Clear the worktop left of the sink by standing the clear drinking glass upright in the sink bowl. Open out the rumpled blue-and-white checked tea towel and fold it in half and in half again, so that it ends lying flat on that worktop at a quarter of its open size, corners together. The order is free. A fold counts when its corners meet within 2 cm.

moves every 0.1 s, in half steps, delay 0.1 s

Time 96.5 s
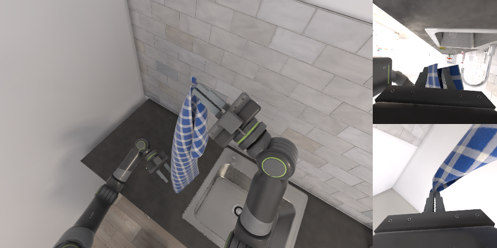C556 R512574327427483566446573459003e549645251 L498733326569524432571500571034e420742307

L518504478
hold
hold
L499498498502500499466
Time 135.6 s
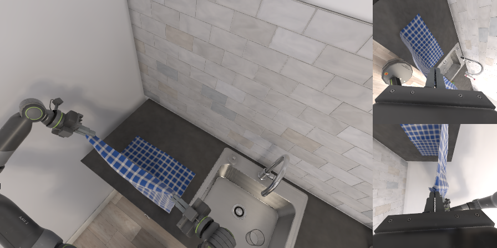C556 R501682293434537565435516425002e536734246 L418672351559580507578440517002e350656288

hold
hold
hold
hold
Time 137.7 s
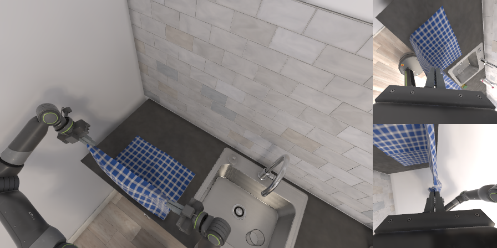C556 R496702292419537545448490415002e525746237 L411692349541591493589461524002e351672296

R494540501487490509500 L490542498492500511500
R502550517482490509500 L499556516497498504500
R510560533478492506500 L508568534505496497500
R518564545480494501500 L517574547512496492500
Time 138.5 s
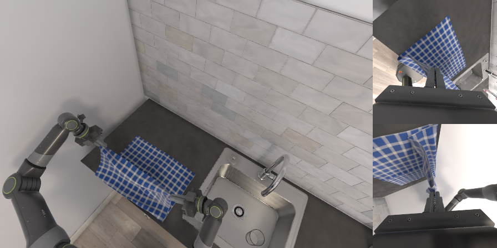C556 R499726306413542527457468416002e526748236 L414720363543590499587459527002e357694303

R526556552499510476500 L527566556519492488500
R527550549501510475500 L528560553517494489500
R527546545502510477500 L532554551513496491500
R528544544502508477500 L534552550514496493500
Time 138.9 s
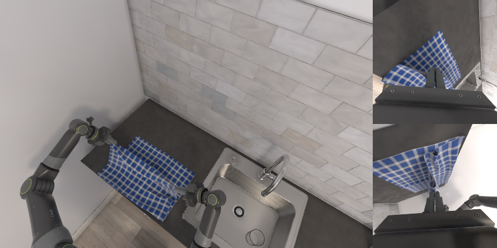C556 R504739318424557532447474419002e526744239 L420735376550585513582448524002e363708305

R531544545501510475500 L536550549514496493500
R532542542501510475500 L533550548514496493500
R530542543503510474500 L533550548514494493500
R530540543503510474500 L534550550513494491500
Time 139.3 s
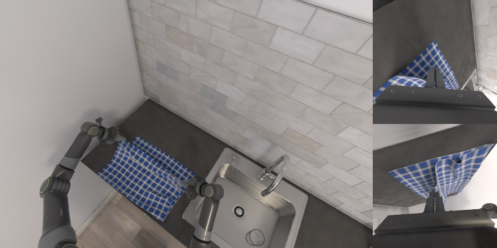C556 R511750328438569537438485423002e527740243 L427747388554581522578441521002e373719308

R529540541504510476500 L533550548512496492500
R528540538504508480500 L530544543511498495500
R525538532501506488500 L527536536508498498500
R522534527502504495500 L524532531504498498500
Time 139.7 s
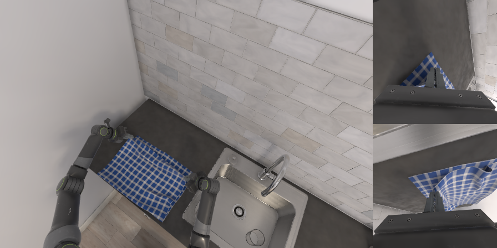C556 R517760339453578542432498427002e527736246 L434759400558575531574435518002e386726311

R519530520501502497500 L519526524502498499500
R511518508 L511514513
hold
hold
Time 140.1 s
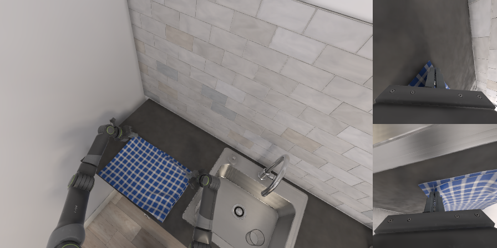C556 R521766344456579542431500428002e530732249 L439766406558575532574435517002e395725315

hold
hold
R501498497
L503496496
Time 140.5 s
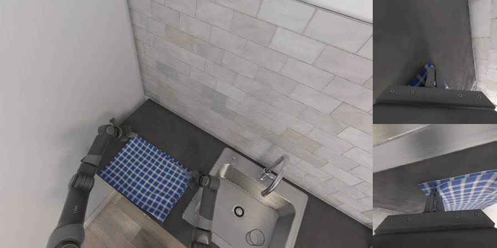C556 R521766344456579543431500428002e529732248 L438765406558575533574435517002e395725315

L504496498
hold
hold
hold
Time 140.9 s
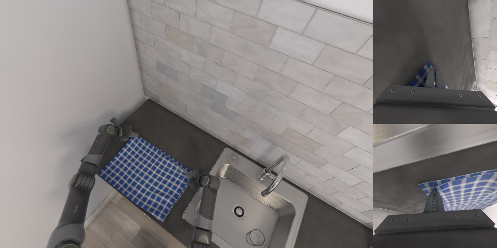C556 R521766344456579543431500428002e530732249 L439765407558575533574435517002e395725315

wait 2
R508494503 L508498498
R517492507 L513500500
R513502500 L513506500
R504516489 L510510497
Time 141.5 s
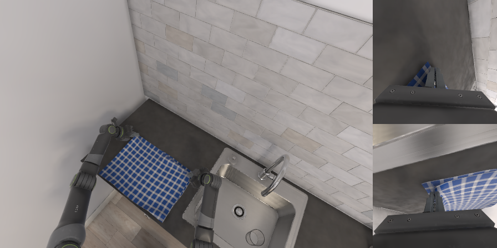C556 R523766345456579542431500428002e531729250 L440766407558575533574435517002e397725316

R497520484 L504508496
R494516483 L502506495
R496514487
R498506492500500500509 L500498496500500500520
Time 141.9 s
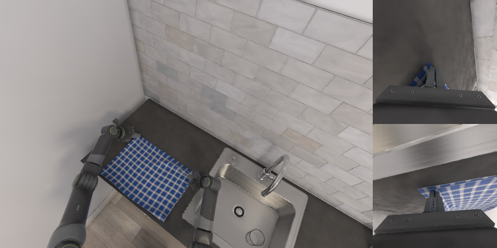C556 R522770343456579543431500428002e530732248 L442768407558575532574435517002e399726316

L500496496
hold
hold
hold
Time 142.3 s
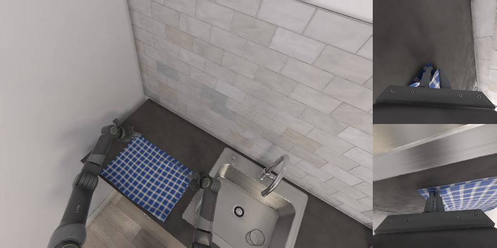C556 R522770343456579543431500428008e530733247 L442768407558575532574435517022e399725316

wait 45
R500500496500500500511
R503498501
R506498504500500500522
R507500505
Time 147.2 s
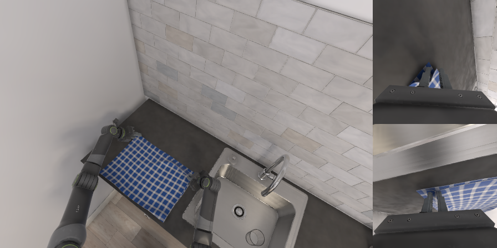C556 R522770343456579543431500428011e530733248 L441768407558575532574435517022e399725316

R508498507500500500527
R507498505
R507498505 L498496496
R505498506 L495494507
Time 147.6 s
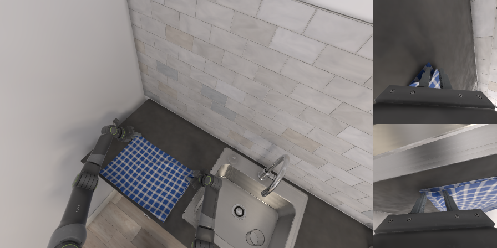C556 R524771345456579542431500428044e532729250 L442768407558575532574435517022e399725316

R505498506 L494492519500498500500
R505498502 L495488521496492500500
L495486518493488499503
R500496496 L495484518490484498500
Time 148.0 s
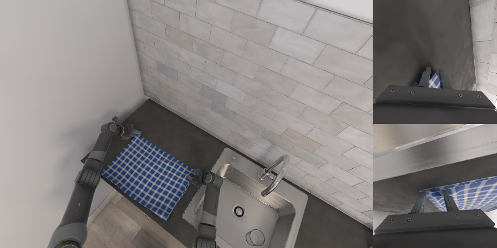C556 R525771348456579542431500428044e534725252 L440768411558575533573435521022e403720320

R500494496 L495480513488482499500
R500480496 L496456502487484500500
R498464492502500499504 L497432490485486501500
R493454486503496501500 L499426471480488501500
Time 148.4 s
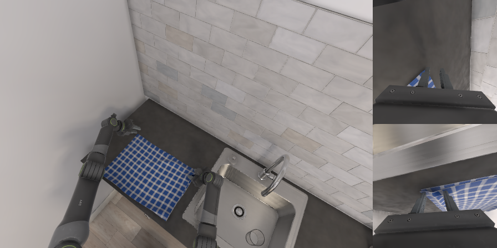C556 R525769348456579542431500428044e534724252 L439762416555577532569437535025e408712324

R488456479502490504509 L507432454476488501506
R488456477504486503500 L517446436475492499500
R488460475504486504500 L526464422476496496500
R493476481502490504500 L520482446485498496500
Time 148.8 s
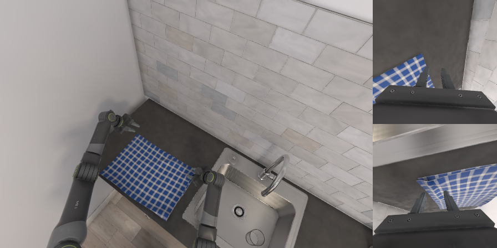C556 R523760345453578541435501424052e534727251 L441748408552582523566444551031e401714322

R497490490 L507494479
hold
hold
hold
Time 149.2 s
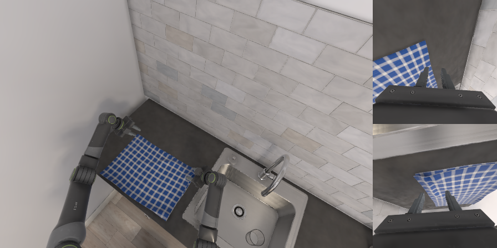C556 R523756343450577539439500421053e534727250 L443747401553583518564447555031e398716320

hold
hold
hold
R498500496
hold
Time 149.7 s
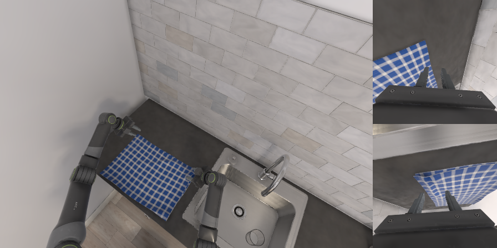C556 R522757343450577539439500421053e534727250 L443747401553583518564447555031e398716320

L500496496
hold
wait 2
R505502502500502500500 L515488459492498497504
R508504507 L532480420486496494508
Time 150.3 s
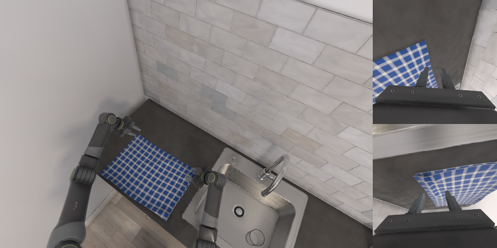C556 R522757344450577539439500421053e534727250 L444746400553583517564447556031e398716320

R509502509502502499500 L534478407483496493500
R508502507502502499500 L534478407480498492513
R504502503 L537480408480498492500
L538480410480496492504
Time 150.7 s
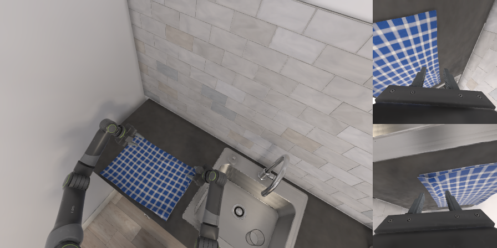C556 R524758346450577540437501422053e535724252 L451742381557581508560452564044e390723315

L537482408480496492500
L539486407481498494505
L539494407481498494500
L540498409480496492500
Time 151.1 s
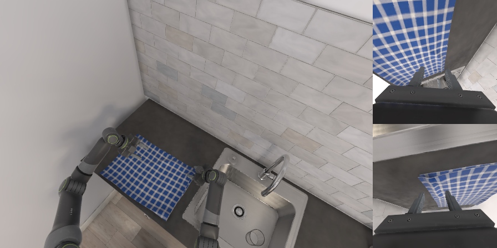C556 R524758346451577540437501422053e535723252 L460739361561579499555458572053e386727310

L542502408479498495500
L543508410479500499500
L543514412481500503500
L542518413481500503500
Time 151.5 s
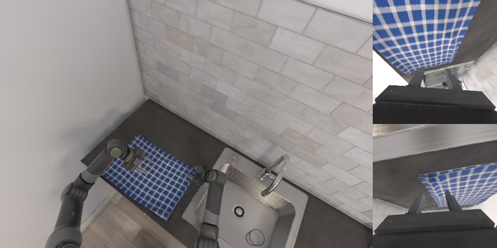C556 R524758347451577540437501422053e535723252 L470742339563577487553470579053e389737305

L542522413481500503500
L541524415481500503500
L542526417481500503500
L542528417481500503500
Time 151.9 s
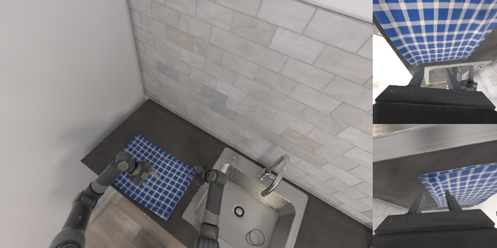C556 R524758346451577540437501422053e535723252 L479746323562575478553481583053e396746300

L541530415481500503500
L542530417481500503500
L542528417481500503500
L538526423484500503500
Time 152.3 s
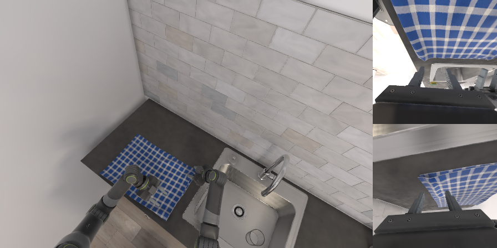C556 R524758346451577540437501422053e535723252 L488754305561572467553494585053e410758288

L523516451490500503500
hold
hold
hold
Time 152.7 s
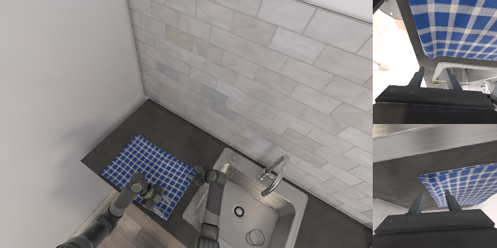C556 R524758346451577540437501422053e535723252 L492757297560571463553500585053e419764278

L501498497
hold
R500516496500502500500 L504520494
R496552497500506500500 L507560492
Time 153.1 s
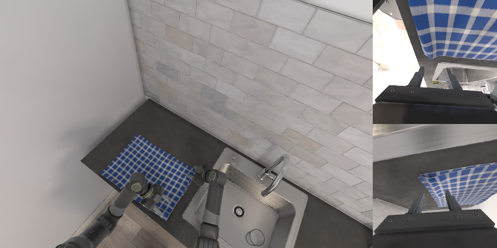C556 R524759347451577541437501422053e535723253 L492757297560571463553500585053e419764278

R493564499500506500500 L507574492
R496550497 L504558494
R500528496 L501534497
R502510495
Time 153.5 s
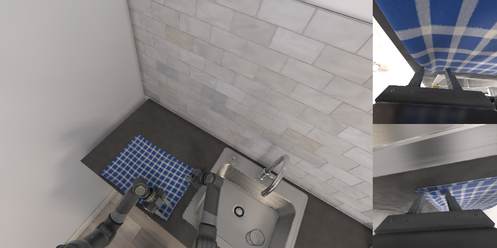C556 R523771347452577542435501424052e534725252 L494771296560571462553500585053e419768269

L499508498
R502506495498502501490 L500508500501500502490
R502506495498502501490 L499508498499500503490
R502506495500500500490 L499508498499498503490
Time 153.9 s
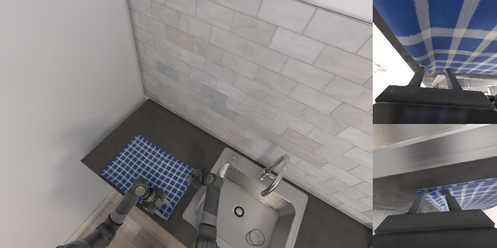C556 R523771347452576543434501425052e534724252 L494771296561570463553499585053e419768268

hold
R502506495497500499496
L499508498499500503496
hold
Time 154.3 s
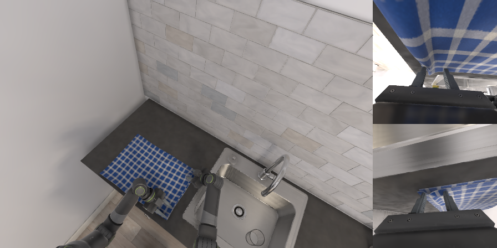C556 R523771347451576542435500424043e534724252 L494771296561570463553500585044e419768268

L499508498501500502496
hold
hold
R498506492499500498490 L500508500500500504490
